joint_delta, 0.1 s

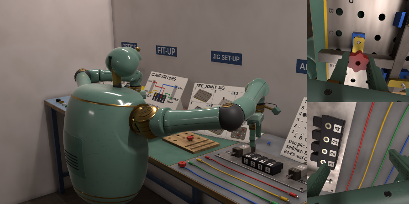R joints 127 69 -108 96 -121 119 -131, 480 -425 172, 0 -1 -100, -89 -45 1, 110. L joints 139 71 -127 110 134 -105 149, 443 387 133, 0 0 -100, 99 -15 0, 32. Torso joints 272. Base. Camera -697 -1320 707, 58 78 -25, 80 -60 -4

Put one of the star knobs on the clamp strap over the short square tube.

L498500500502497502500490 B500500500
